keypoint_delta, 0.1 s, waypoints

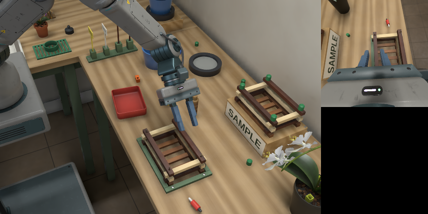R 86 723 687, 30 75 -59, -89 1 -45, 33. Base. Camera 828, 1 69 72, 100 -1 0

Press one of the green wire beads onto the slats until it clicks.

R565496467527492522540492502 B499500500
